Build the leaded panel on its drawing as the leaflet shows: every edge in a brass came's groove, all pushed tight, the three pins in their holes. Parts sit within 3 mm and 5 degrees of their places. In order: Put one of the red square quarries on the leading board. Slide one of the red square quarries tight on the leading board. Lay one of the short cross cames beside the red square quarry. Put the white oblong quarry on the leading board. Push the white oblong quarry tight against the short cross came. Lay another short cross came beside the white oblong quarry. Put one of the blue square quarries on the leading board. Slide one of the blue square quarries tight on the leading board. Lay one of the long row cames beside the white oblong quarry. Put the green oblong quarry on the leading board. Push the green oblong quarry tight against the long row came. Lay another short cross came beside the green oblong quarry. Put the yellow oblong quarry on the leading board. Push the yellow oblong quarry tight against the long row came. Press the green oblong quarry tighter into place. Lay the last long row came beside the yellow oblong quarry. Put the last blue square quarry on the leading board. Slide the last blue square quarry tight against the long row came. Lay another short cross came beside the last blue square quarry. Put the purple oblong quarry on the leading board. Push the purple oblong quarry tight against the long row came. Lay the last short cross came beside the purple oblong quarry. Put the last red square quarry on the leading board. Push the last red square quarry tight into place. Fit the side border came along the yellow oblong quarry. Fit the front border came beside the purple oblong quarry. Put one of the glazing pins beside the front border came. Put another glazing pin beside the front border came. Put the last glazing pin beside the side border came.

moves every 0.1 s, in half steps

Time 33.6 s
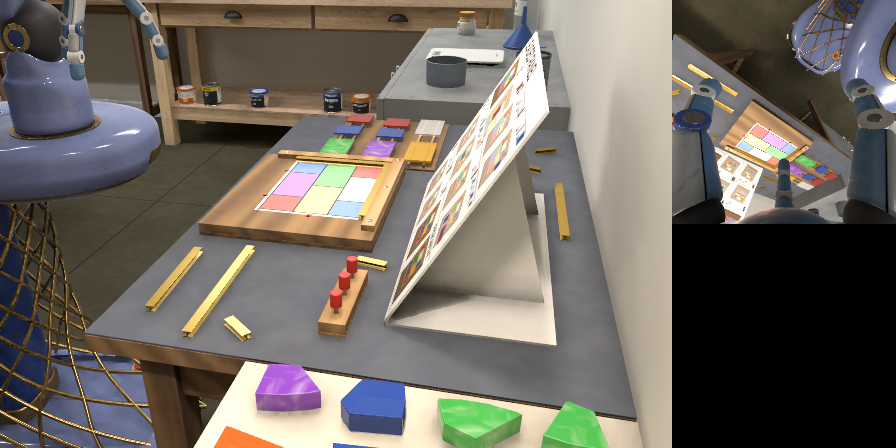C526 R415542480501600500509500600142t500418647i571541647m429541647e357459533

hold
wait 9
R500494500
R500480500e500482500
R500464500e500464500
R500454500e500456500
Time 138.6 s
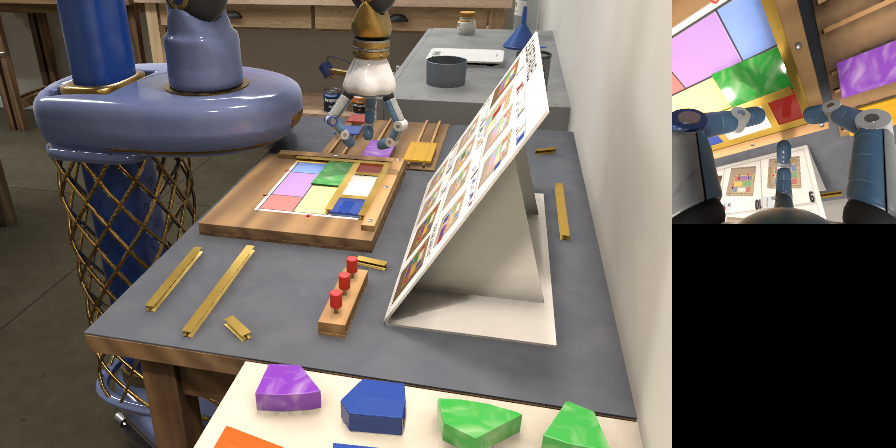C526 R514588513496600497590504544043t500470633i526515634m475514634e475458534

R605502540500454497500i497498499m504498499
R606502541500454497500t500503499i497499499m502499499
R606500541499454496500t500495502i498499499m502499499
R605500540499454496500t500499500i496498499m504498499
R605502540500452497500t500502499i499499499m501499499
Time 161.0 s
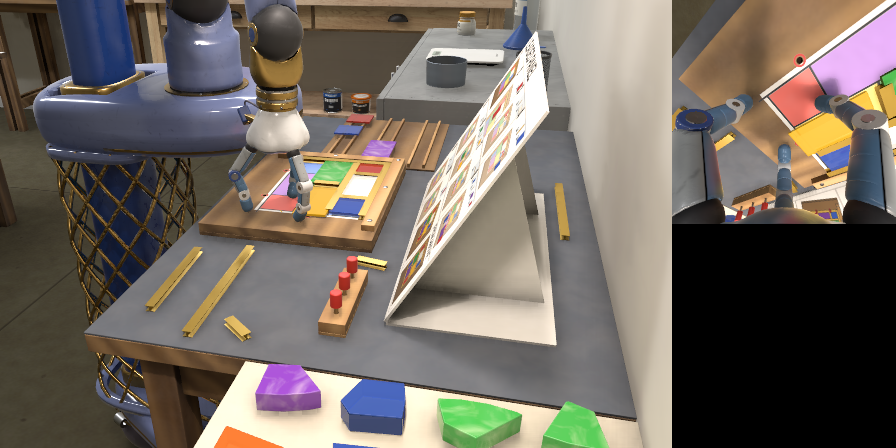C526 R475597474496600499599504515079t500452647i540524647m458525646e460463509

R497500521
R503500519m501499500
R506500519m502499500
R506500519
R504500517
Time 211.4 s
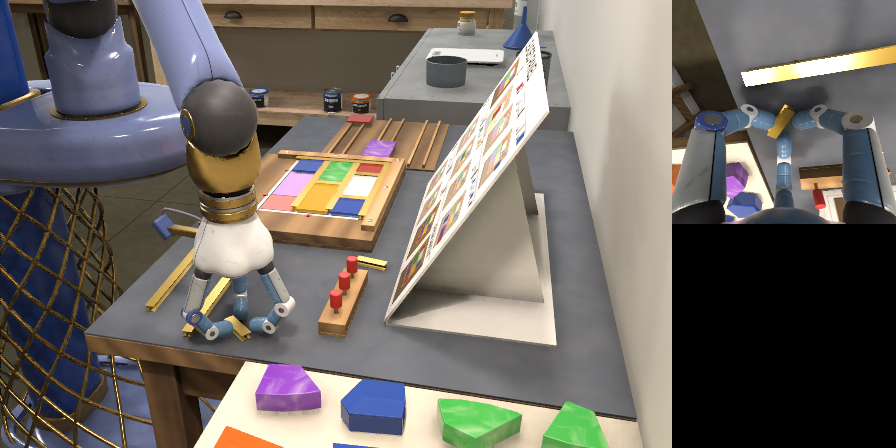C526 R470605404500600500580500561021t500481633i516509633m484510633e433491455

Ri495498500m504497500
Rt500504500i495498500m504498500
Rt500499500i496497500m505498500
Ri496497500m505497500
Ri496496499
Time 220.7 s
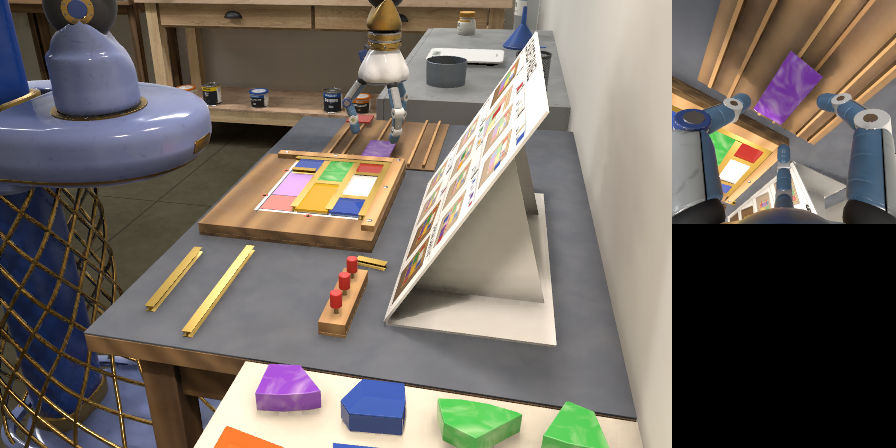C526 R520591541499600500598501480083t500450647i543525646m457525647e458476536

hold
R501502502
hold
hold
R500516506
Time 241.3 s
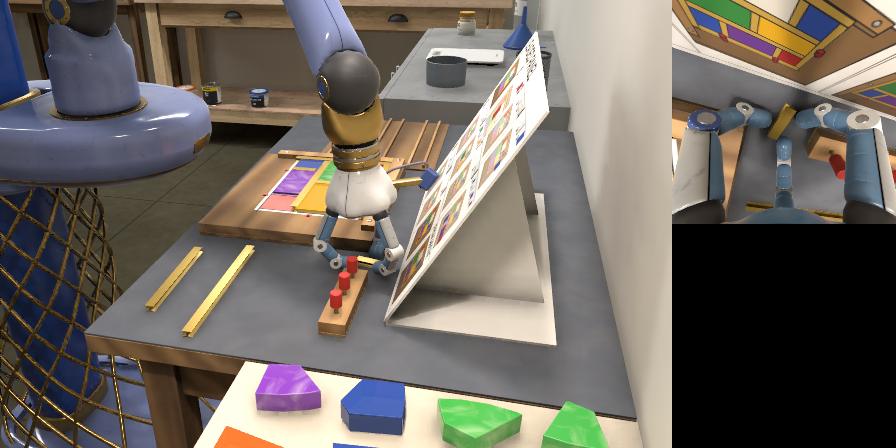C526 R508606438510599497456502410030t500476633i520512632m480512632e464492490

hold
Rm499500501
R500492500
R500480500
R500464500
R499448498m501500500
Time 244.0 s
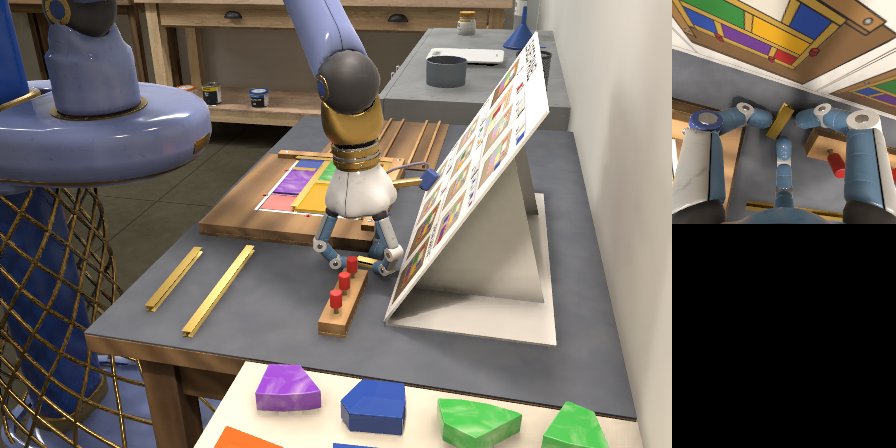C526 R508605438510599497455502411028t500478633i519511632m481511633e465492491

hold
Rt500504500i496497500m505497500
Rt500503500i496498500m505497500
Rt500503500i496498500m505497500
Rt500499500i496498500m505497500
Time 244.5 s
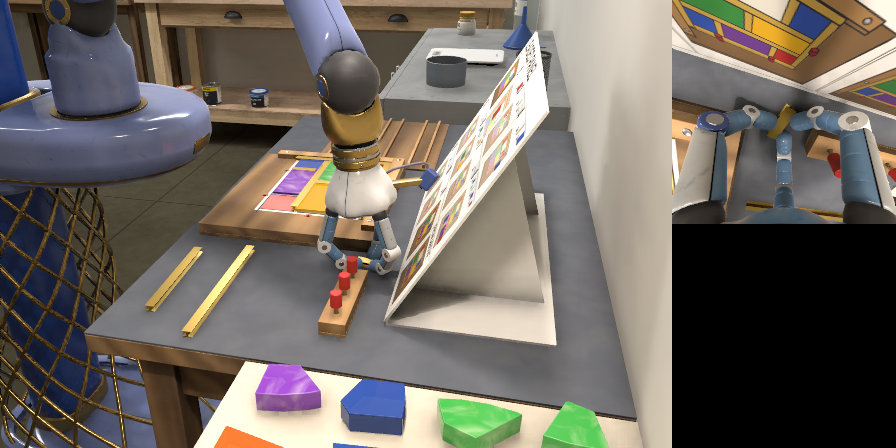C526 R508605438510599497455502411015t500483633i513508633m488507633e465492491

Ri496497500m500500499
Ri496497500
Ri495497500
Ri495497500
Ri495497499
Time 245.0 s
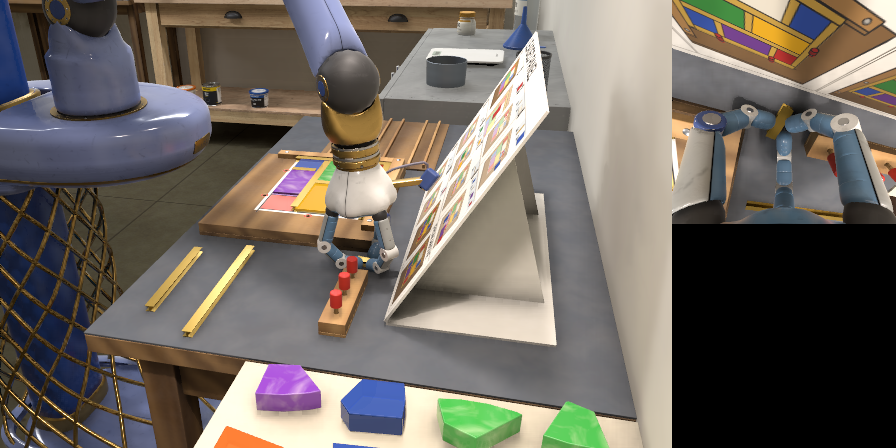C526 R508605438510599497455502411012t500481633i508505633m488508632e465492491

Rt500501500i497498499
Rt500503499i498498498m502498499
Ri499498498
Rt500503499
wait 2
R500490500
R500478500
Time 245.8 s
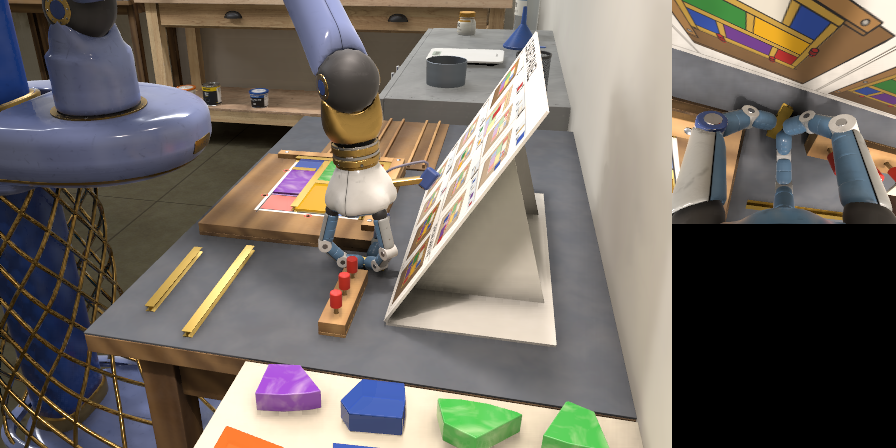C526 R508605438510599497455502411008t500483632i506504632m489506632e465492491

R498456501t500502499i499499499m501499499
R498438504500496500500
R490440516501470502500t500502499
R482454528500442503500m501500500
R477476535500428503500
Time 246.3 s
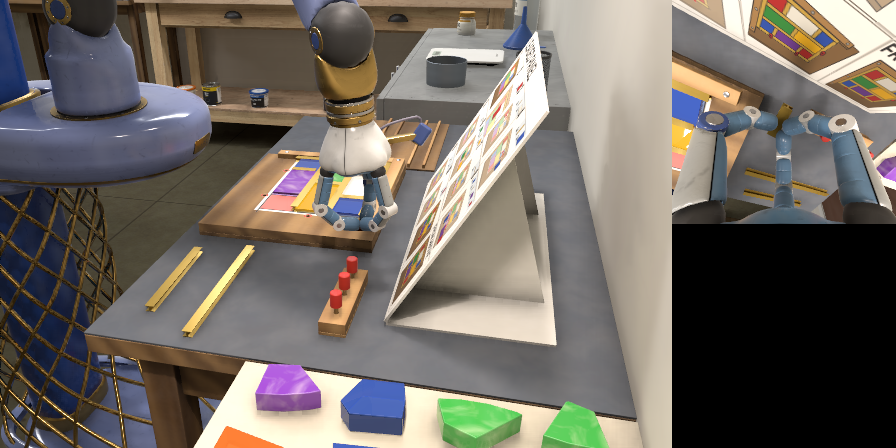C526 R506591441510599499476502403007t500484632i505504631m490505631e459481494

R474492538501424504500
R474498538501422504500
R476500539501422502500
R474500538501424502500
R473500539500422503500
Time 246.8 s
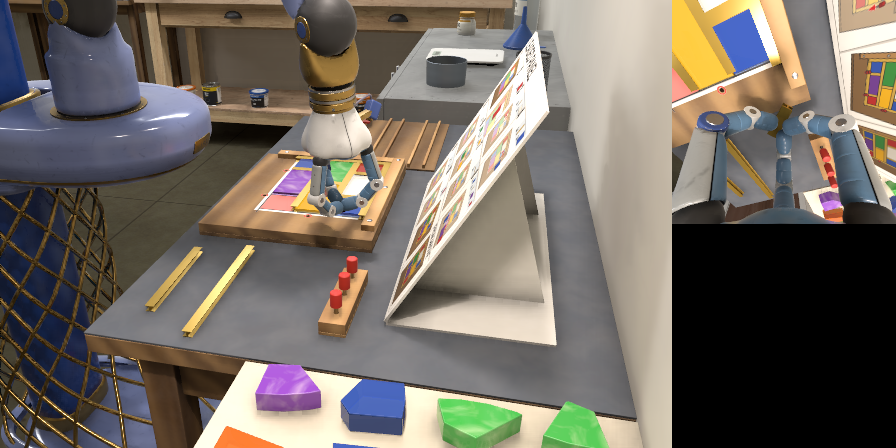C526 R499590452506600505548501413006t500484632i505504631m490506631e452474493

R476498539500422503500
R476498539500424503500
R474500538498424501500
R474500538498424501500
R474500540498424501500
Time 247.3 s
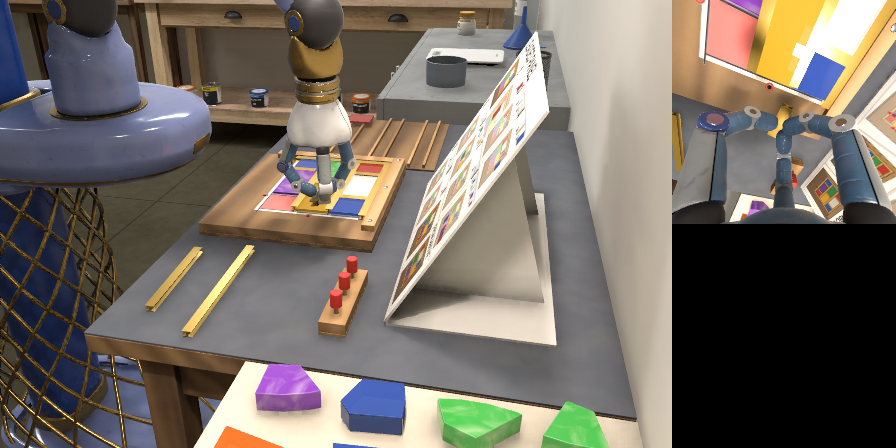C526 R492590463501600505595501469006t500484632i505504631m490506631e446468493

R476498539498422501500
R474498538498422501500
R473500539499424498500
R473500539499424498500
R474500538500424500500
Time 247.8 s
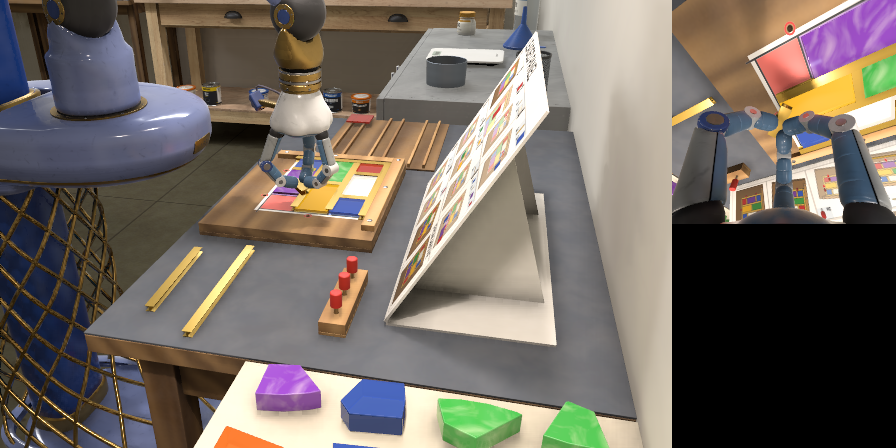C526 R484590474499600502591500542006t500484632i505504631m490506631e440463495

R476500539500422500500
R473500539499422498500
R473498539499424498500
R476500536502428499500
R484512527502448499500
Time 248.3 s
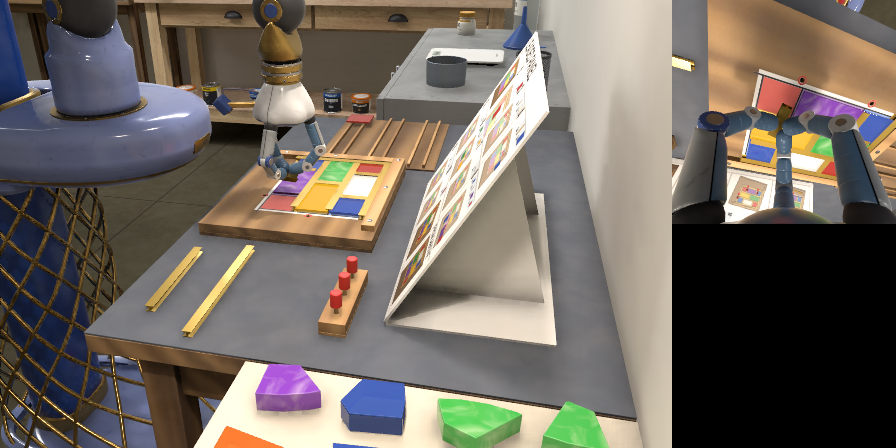C526 R477590484500600500539500592006t500484632i505504631m490506631e435459496

R490524516500470500500
R495518507500488500500
hold
hold
R500500500500500500500
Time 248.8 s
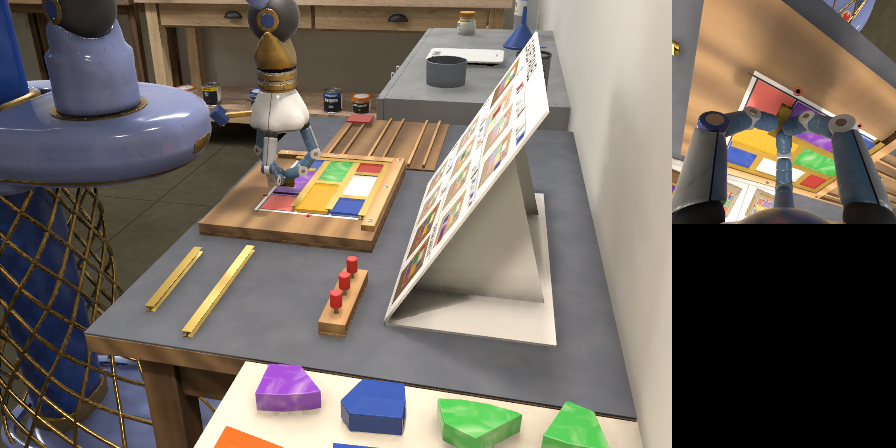C526 R476594486500600500526500597006t500484632i505504631m490506631e436461495

R503502500500502500500
R503514500500510500500
R502526499500518500500
R502528499500514500500
R502522499
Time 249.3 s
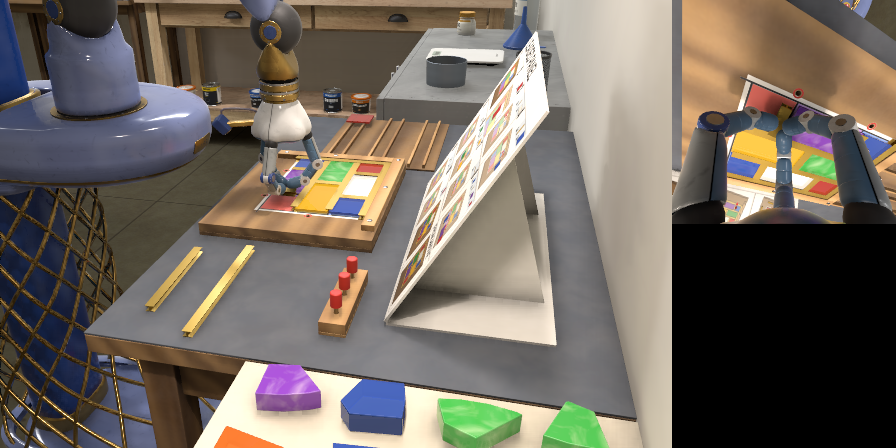C526 R477598486500600500535500594006t500484632i505504631m490506631e440463494

R500512500
hold
R498500501
hold
Ri499498500
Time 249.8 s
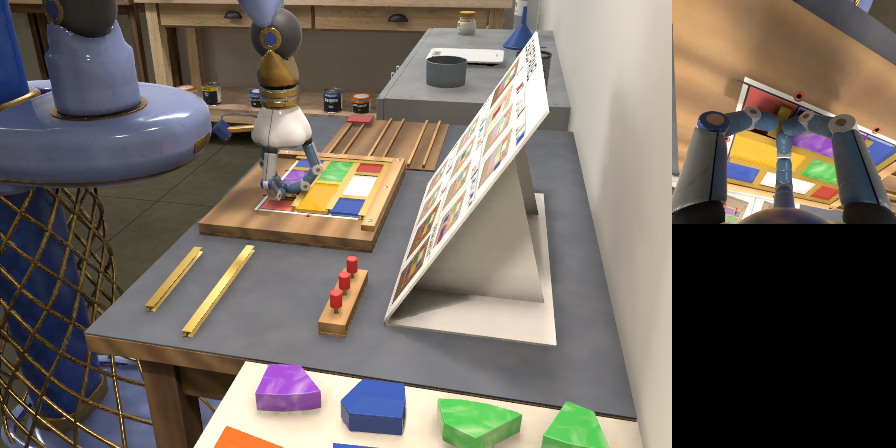C526 R477600486500600500535500594006t500484632i505504631m490506631e441464494

Rt500499500i502500500m498501500
Rt500497500i508504501m494503501
Rt500495500i512506501m492505501
Rt500495501i511506501
Rt500497501
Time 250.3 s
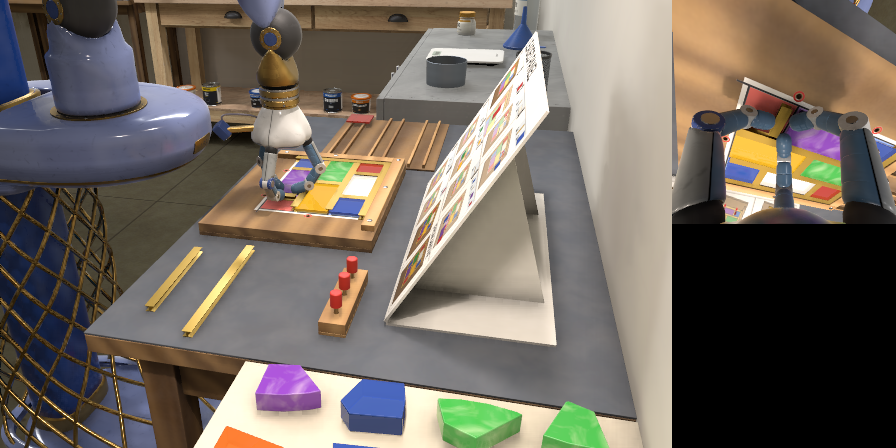C526 R477600486500600500535500594021t500480632i515509632m484510632e441464494

Rm498501501
Rm498501501
hold
Rm498501501
Rm498501501
hold
R500500500503500500500m498501501
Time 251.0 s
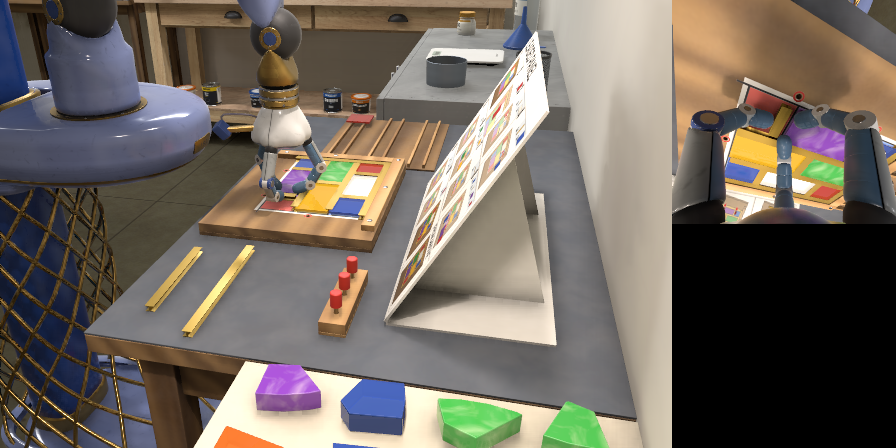C526 R477600486500600500535500594026t500478633i518511632m482510632e441464494

R499500498515494496500
R499500496529490491500m498501501
R499498496535488489500m498500501
R502496499533488490500m500500501
R504496507520492493500m501499500
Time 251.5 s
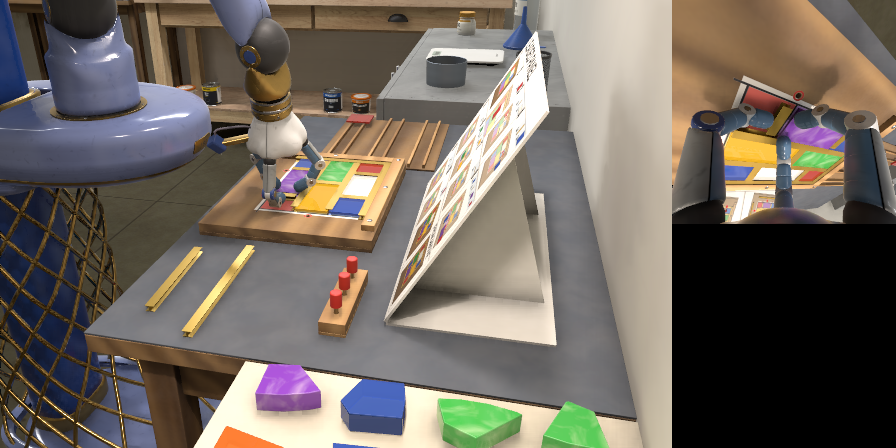C526 R477599487506597525525475593027t500478633i518511632m480511633e431469475

R504498515
R504500517
R503500513
R501500510
R501500510
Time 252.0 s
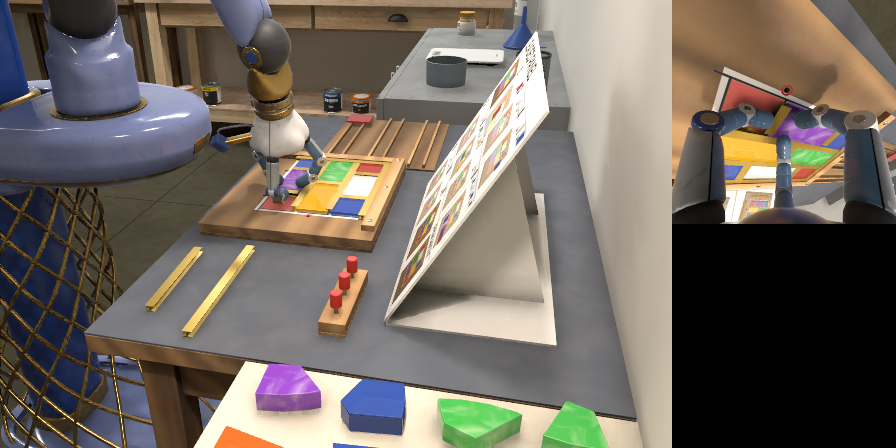C526 R478599491507596526524473593026t500478633i518511632m481510633e431469474

R502500506
hold
R498500494t500502499
R497500487502500499500
R497500490
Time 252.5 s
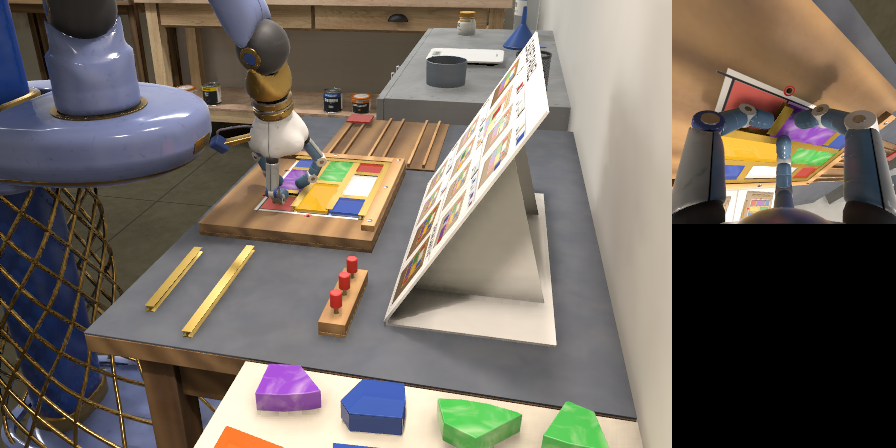C526 R477599489507596527524472593026t500479632i518511632m481510633e430470473

hold
hold
hold
R500482497490500503500t500497500i502501500m498502499
R501464502480502507500t500491500i507504500m493504499
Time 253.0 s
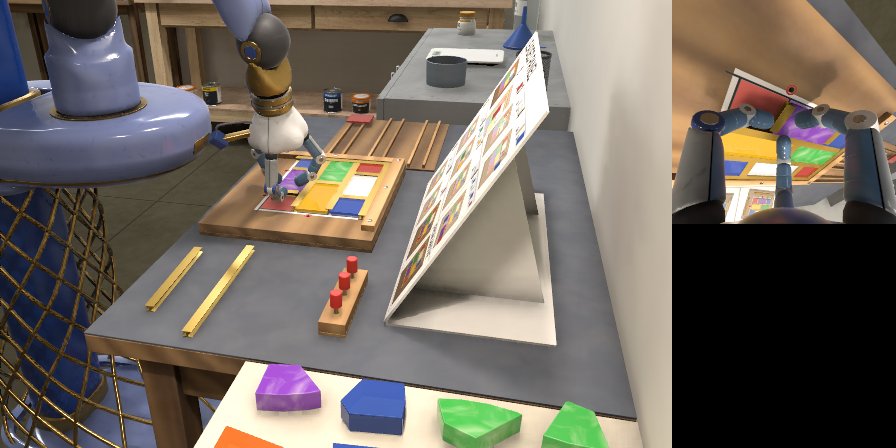C526 R477597489506597522525478594028t500478632i519511632m481511632e430468475

R507456523480510507500t500487503i512507504m488507504
R516458544485520504500t500487507i515509510m485509510
R530474572490532503500t500486512i511506511m489506511
R539492598494542502500i508505508m492505508
R542500608497546503500
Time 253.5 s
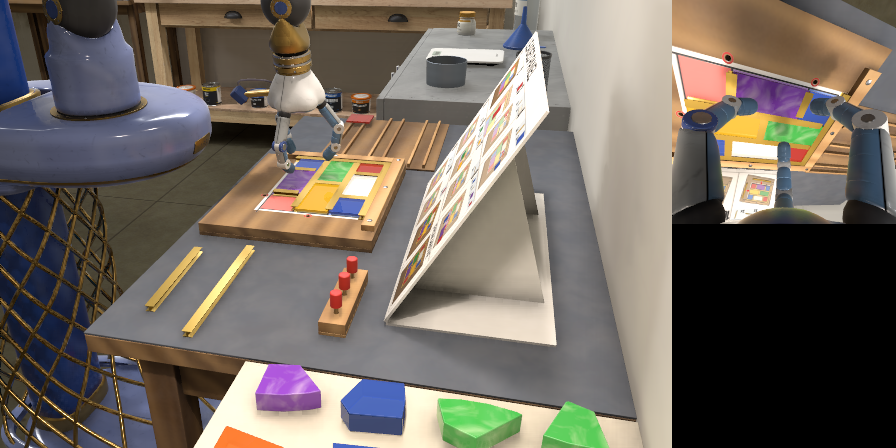C526 R485590507506599510551489585068t500458645i536521644m463521644e436459498

R541500607497546503500t500498502
R541500610497546503500t500499500
R542500611497548503500e529510596
R541500610497548503500
R541498610497546503500
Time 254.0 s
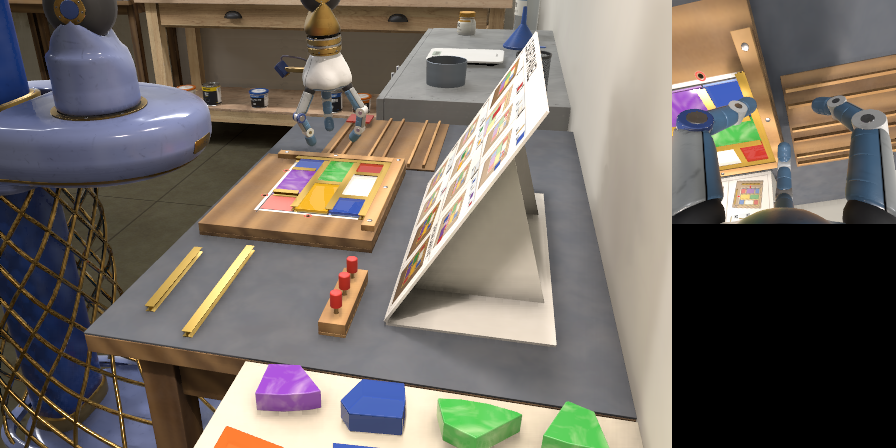C526 R496590537506600504584493554070t500457645i537522645m463522645e445462523

R541500610497546503500
R542500608498546501500
R542500608498548501500
R541500607500546503500
R542500608500546503500
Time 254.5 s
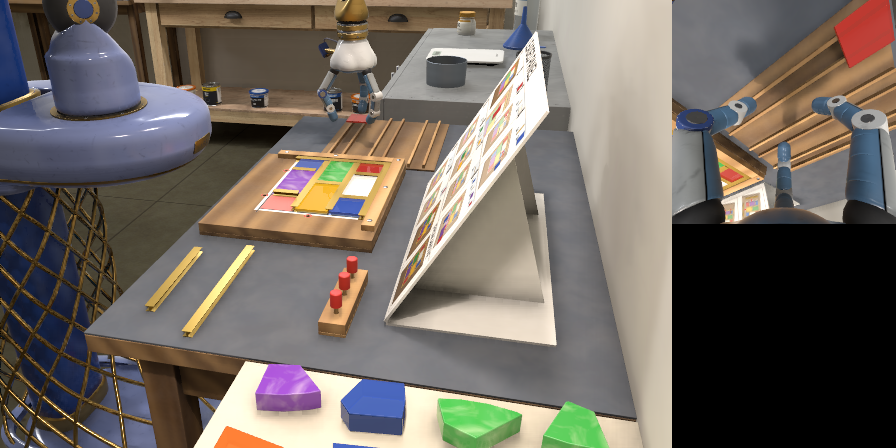C526 R508590567503600500599497512070t500457645i537522645m463522645e450471545

R544500607500546503500
R540500603501544502500
R535502594501542502500
R526508565501530502500
R515514537502516499500
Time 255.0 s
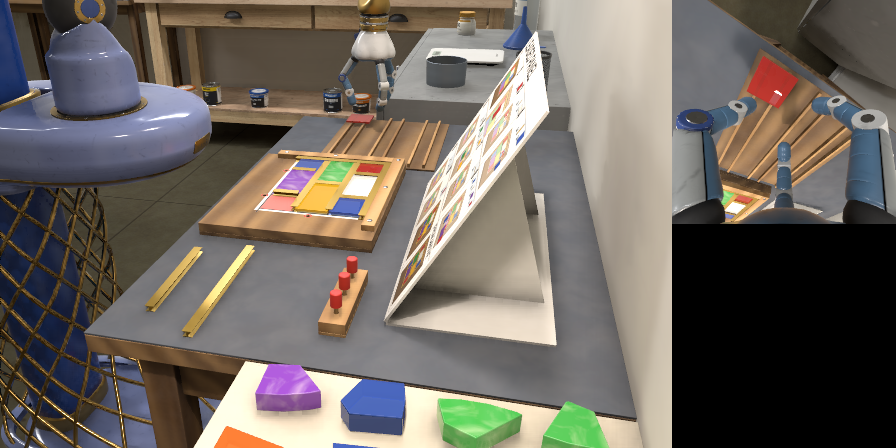C526 R517591591499600499597500477070t500457645i537522645m463522645e455486561

R506510513502506499500
hold
R502500499
R502498499
Rt500494500i498499501m502499501
hold
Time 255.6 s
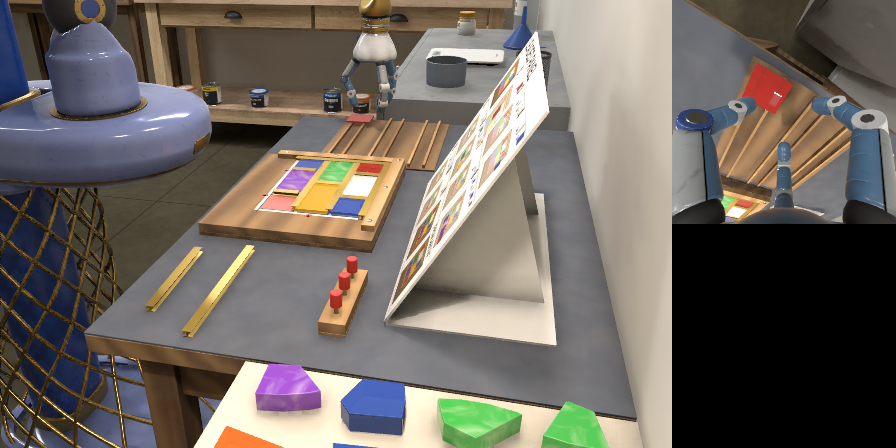C526 R518592592500600500597500475070t500456645i537522645m463522645e455487562

Rt500494500
Rt500494500i498499501m502499501
Rt500494500i498499501
Rt500494500m502499501
Rt500495500i498499501m502499501
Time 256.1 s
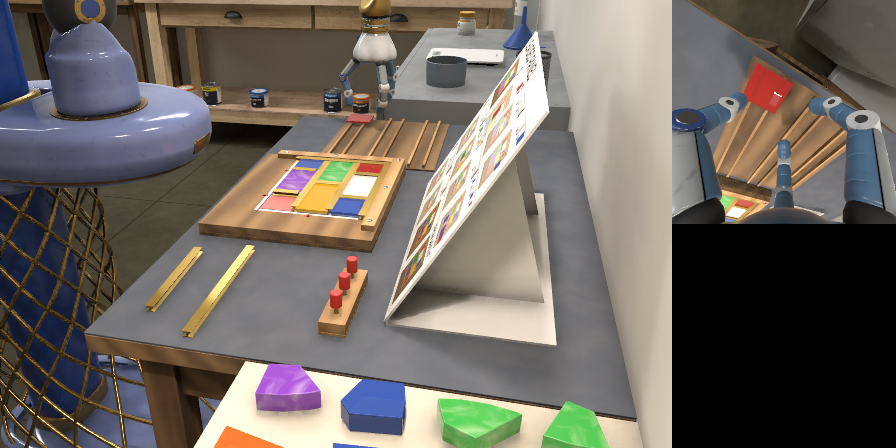C526 R518592592500600500597500475073t500446645i534520647m465520647e455487562

Ri498499501
Rt500497500i498499501m502499501
Ri498499501m502499501
Ri498499501
Rt500499501i498498501m502498501
Ri497498500m502498500
R500502500t500498501i497498500m503498500
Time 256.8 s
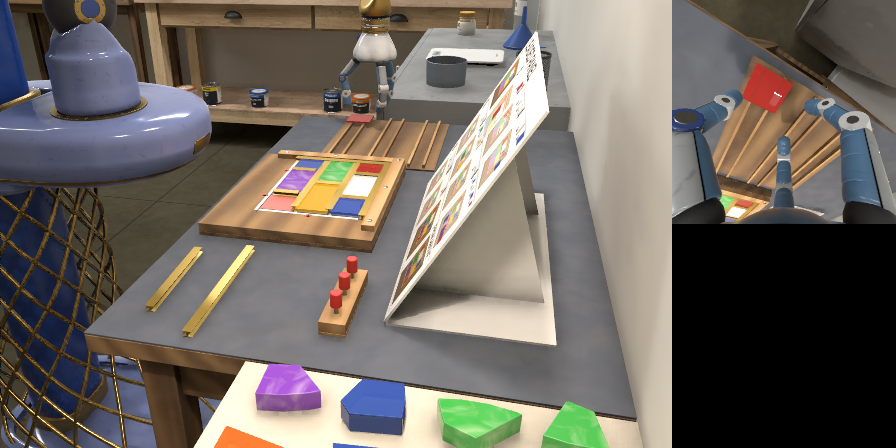C526 R518592592500600500597500476070t500441646i530517649m469518649e455487562

R497516505t500497500i496498500m503498500
R496530511500502500500t500497500i497498500m503498500
R498534510t500497500i497498500m503498500
R497532505i496498499m504498499
R497522503t500498500i496498499
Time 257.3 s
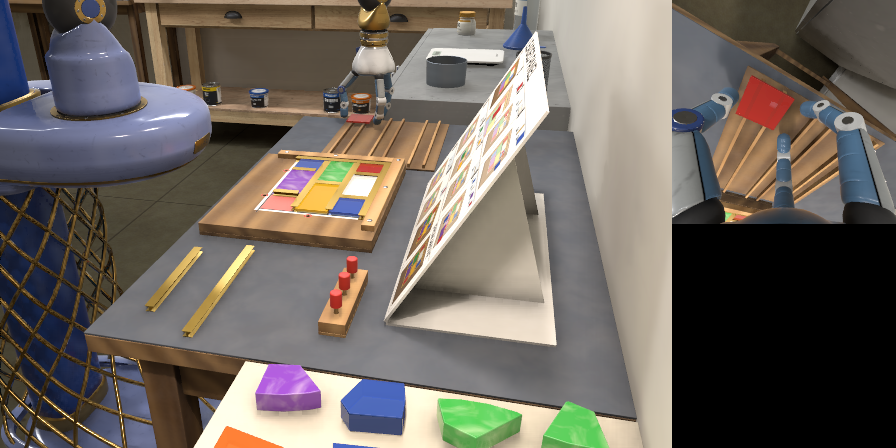C526 R517600594500600500597500475065t500436646i525515648m474515648e457492564

R500516500t500498500i496498499m503498499
R500508500i497498500m503499500
R500502500t500498500i497498500
Rm503499500
Rt500498500m503498500
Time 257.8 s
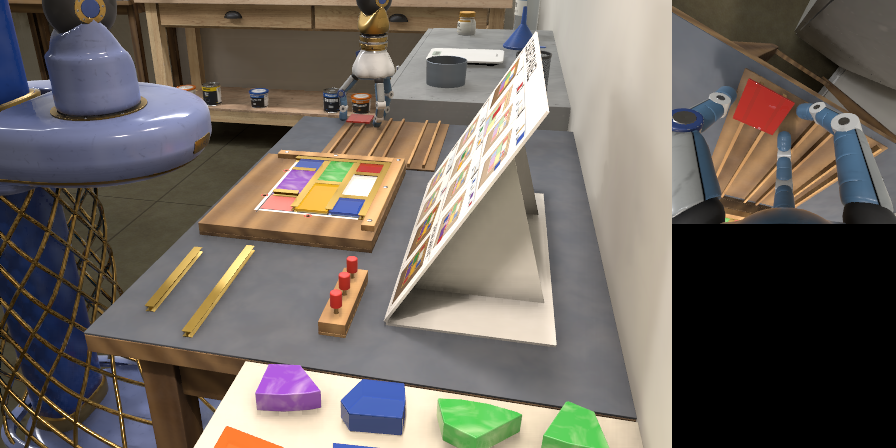C526 R517601594500600500597500475062t500434647i521513648m478513648e457493564

Rt500508501
Rt500508501i498499500m503498500
Rt500508501m503498499
Rt500505500i498499500m504498499
Rt500504500
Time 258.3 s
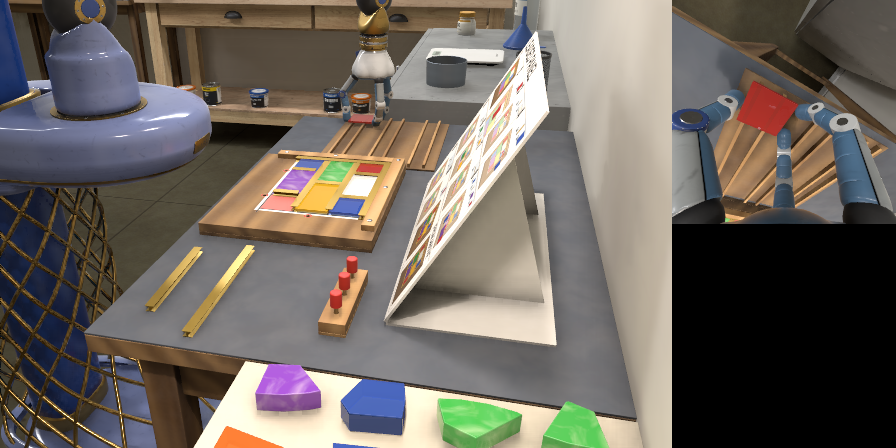C526 R517601594500600500597500475051t500443647i520512648m482511647e457493564

Rt500503500i498499500
Rt500504500m502498500
Rm502497499
Ri498499500m502496499
Rt500504499
Rm502495498
hold
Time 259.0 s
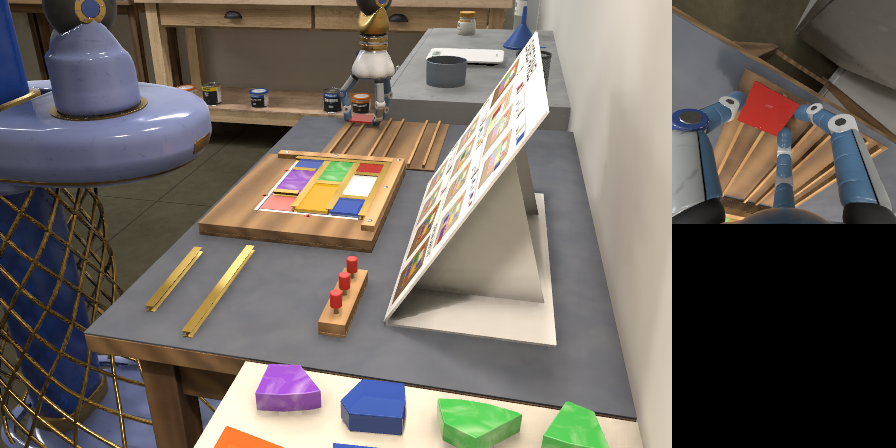C526 R517601594500600500597500475048t500445647i519511648m483510647e457493564

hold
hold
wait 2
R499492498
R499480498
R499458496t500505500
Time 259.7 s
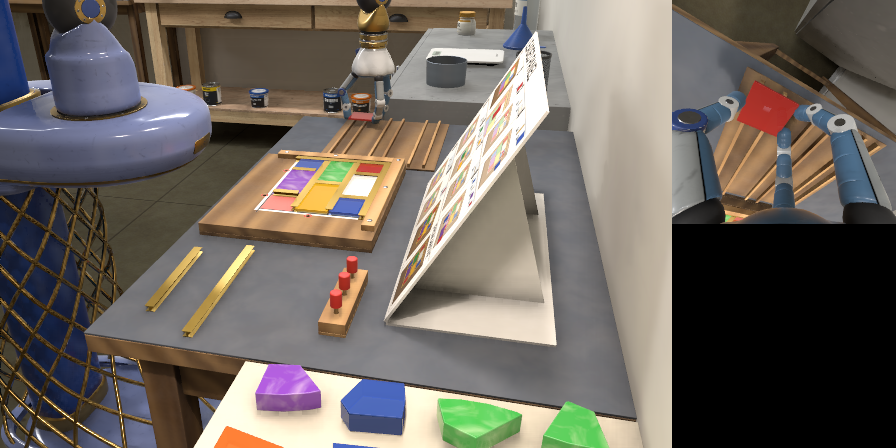C526 R517599594500600500597500475047t500445646i518511648m483510647e457491564

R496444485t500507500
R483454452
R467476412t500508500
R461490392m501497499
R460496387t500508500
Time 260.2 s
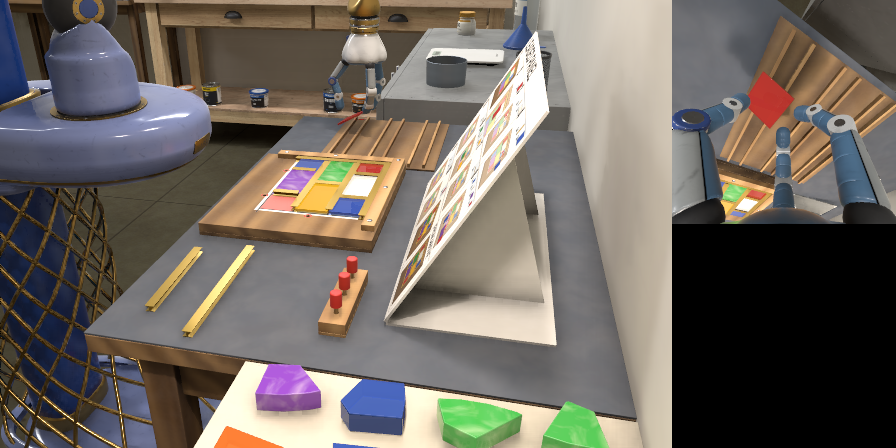C526 R511590577500600500597500475042t500451647i518511648m484507646e451477554

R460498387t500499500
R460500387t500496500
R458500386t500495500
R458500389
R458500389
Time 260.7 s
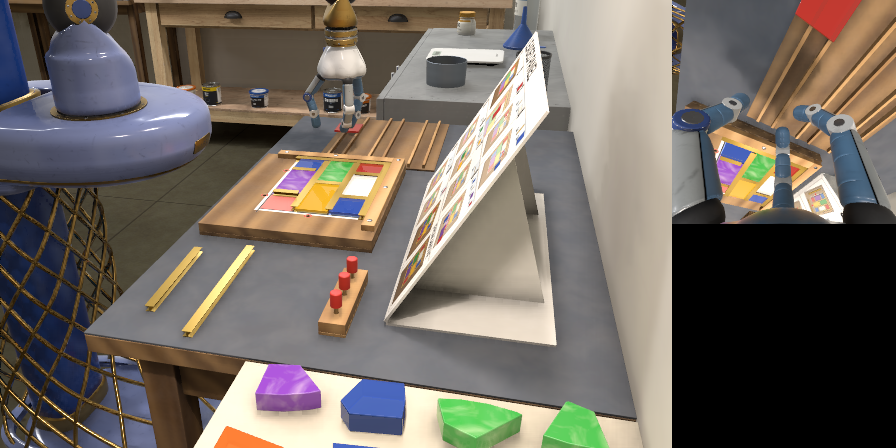C526 R499590546501600500597500475043t500448647i518511648m484507646e447465538

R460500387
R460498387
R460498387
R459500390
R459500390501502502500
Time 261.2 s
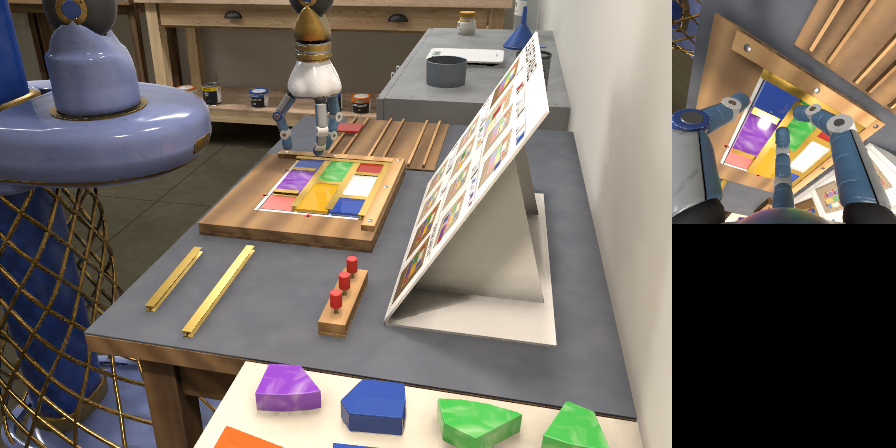C526 R488590515500600500597500475043t500448647i518511648m484507646e442460522

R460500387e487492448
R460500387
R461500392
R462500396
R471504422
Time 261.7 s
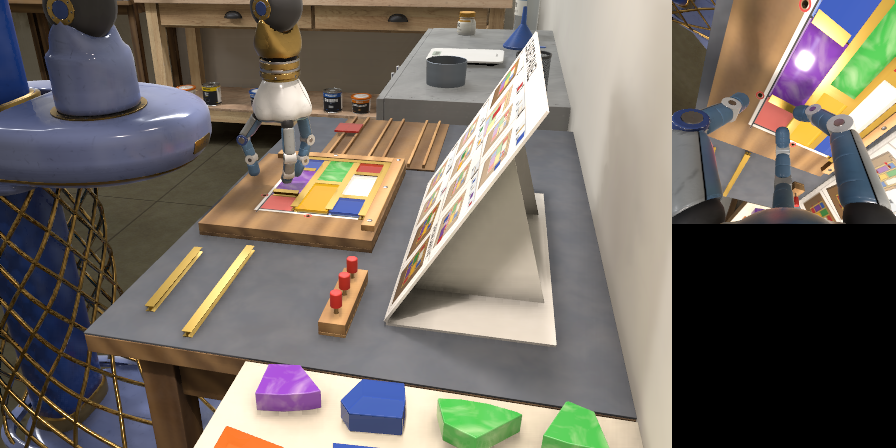C526 R476590484500600501597500474043t500448647i518511648m484507646e438459506

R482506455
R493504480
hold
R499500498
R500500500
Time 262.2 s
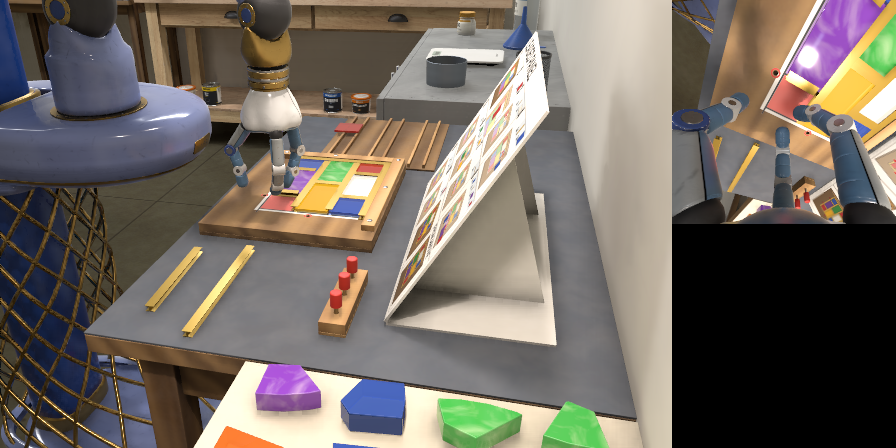C526 R474591478500600500597500474043t500448647i518511648m484507646e438459503

Rt500511496i509505497m490507498
Rt500507500i519511499m479514501
Rt500498501i525514500m474517502
Rt500488502i523513501m475516502
Rt500485501i521511500m479513500
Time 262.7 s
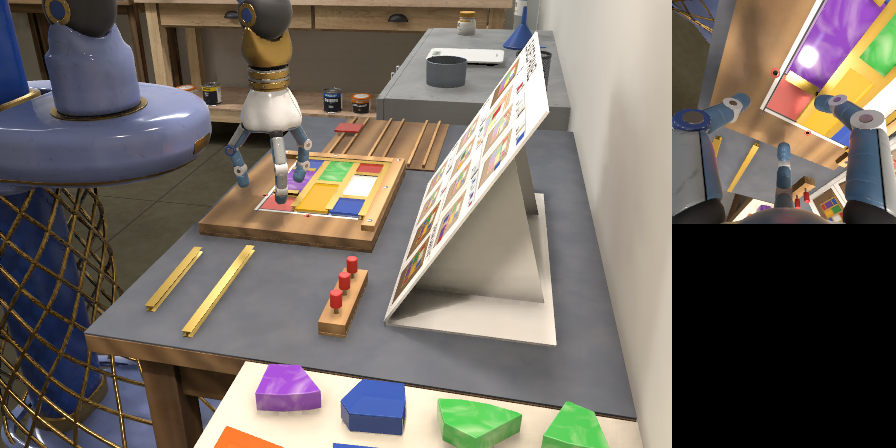C526 R474591478500600500597500474086t500447647i543525647m456525647e438460503

Rt500486500i518510499m482511499
Rt500483500i517510499m483510499
Rt500482500i515509500m484509500
Rt500484500i511506501m486508500
Ri507504500m493504500
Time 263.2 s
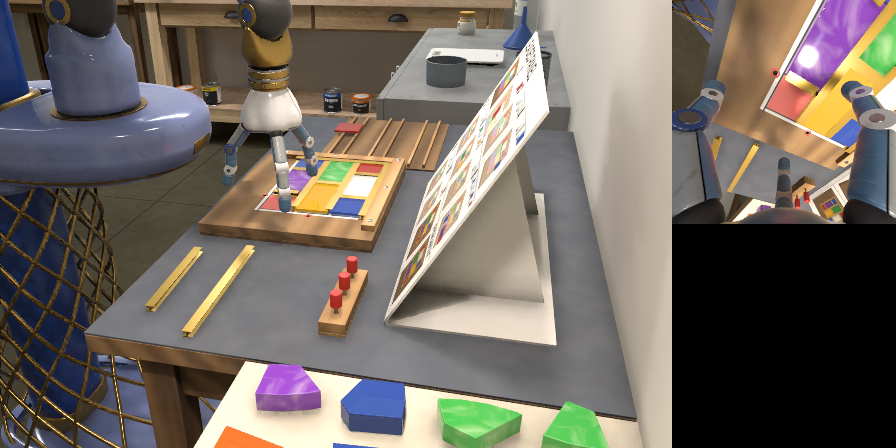C526 R474591478500600500597500474142t500420647i567539647m430540647e438460503

R500498503t500504501i497498500m503498500
R506494519t500518500i491495500m510494500
R517492541t500515499i491495499m509494499
R528494573i492495499m509495499
R537498600500498500500t500502499i492495499m509495499
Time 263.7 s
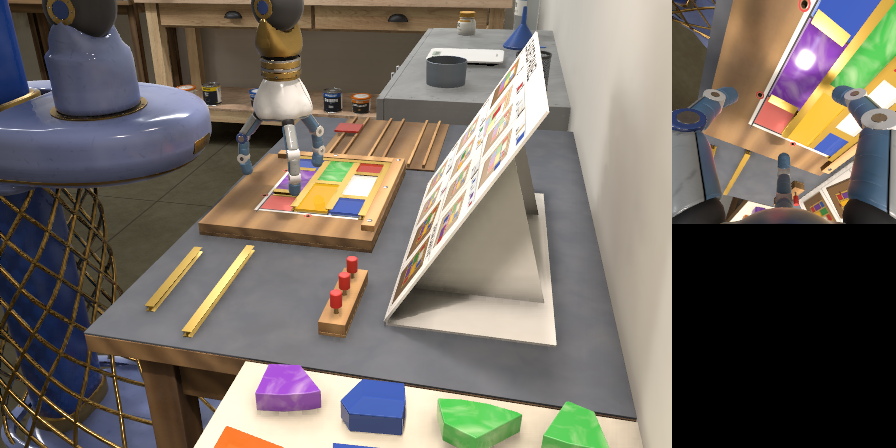C526 R479590490500600500597500474114t500436647i557533647m443533647e439459508

R542500614t500502500i490494500m510494500
R542500617t500504500i490494500m511494500
R543500616t500507500i489494500m511493500
R543500616t500508500i490494500m511494500
R543500616t500508500i491495499m509495499
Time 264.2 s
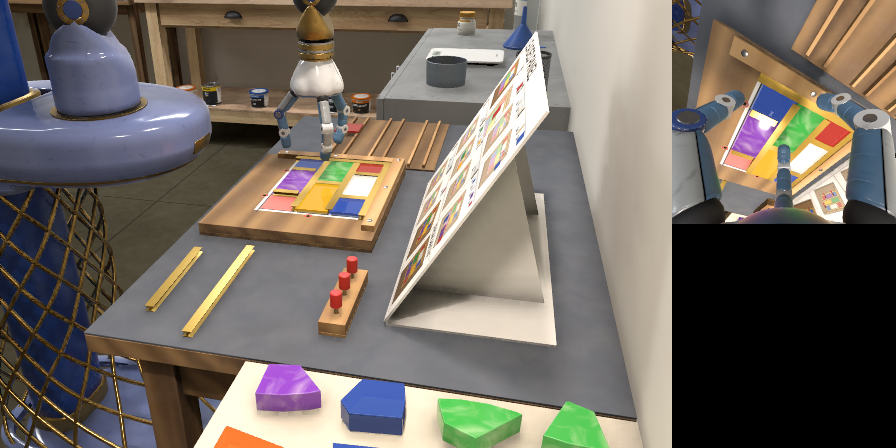C526 R491590522499600500597500474085t500444647i542524647m459524646e443461525

R543500616t500508500i496498500m504498500
R543500616499498498500t500508500i497498499m503498499
R543500616t500509499
R543500616t500505500
R543500613t500501500i499499500m501499500
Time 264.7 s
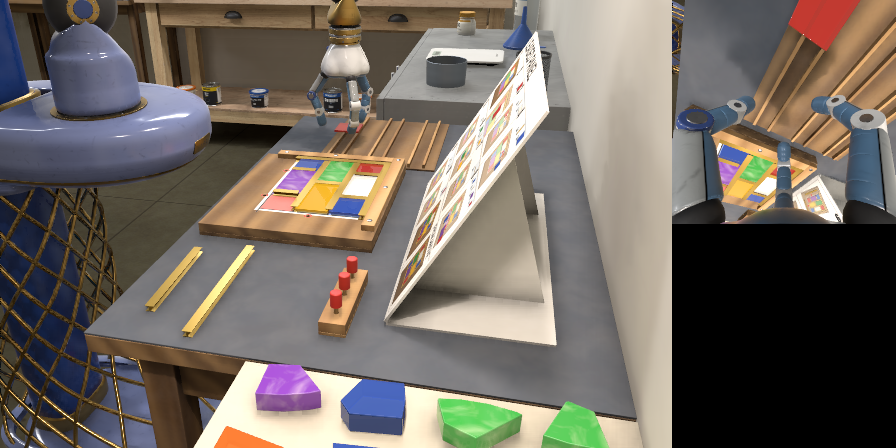C526 R503590555499600499597500475071t500455646i537521646m463522645e448468542

R542500611t500502499i499500500
R540500605
R528508576
R516514544
R507510518m500501500
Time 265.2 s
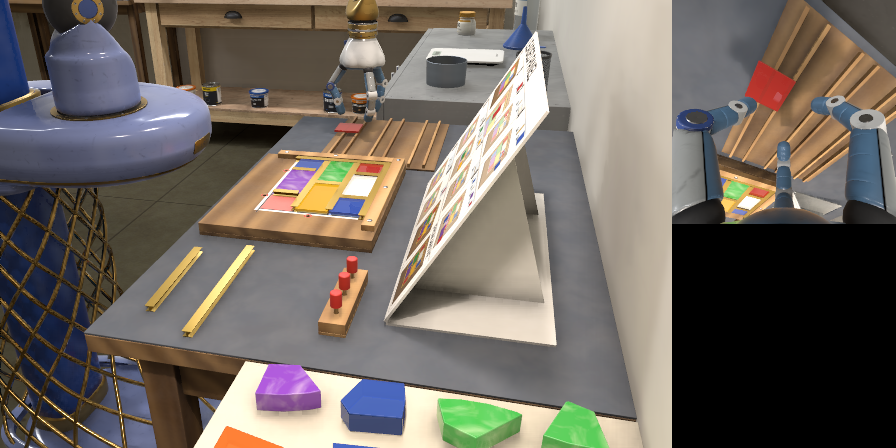C526 R511592576499600499597500475069t500457645i537521646m463521645e452477554

R503502503
hold
hold
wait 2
Rt500494500i498499501m501499501
hold
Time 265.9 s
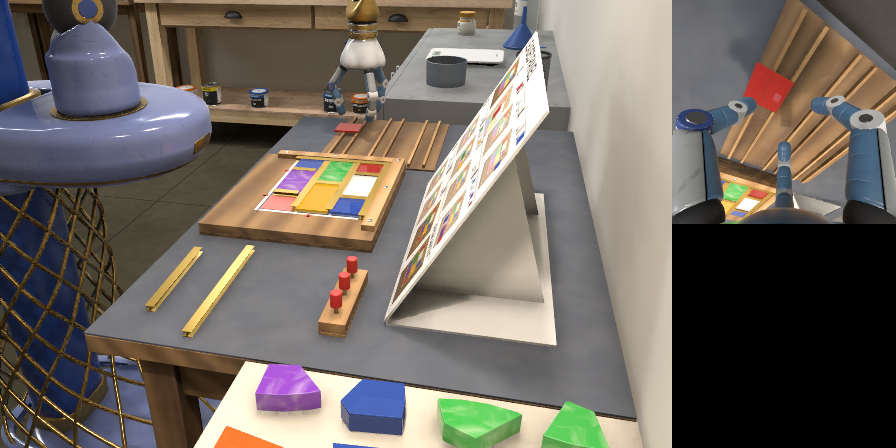C526 R511592576500600500597500475069t500456645i536521646m463522646e452477554

Rt500494500
Rt500494500i498499501m502499501
Rt500494500
Rt500494500i498499501m502499501
Rt500496500m502499501
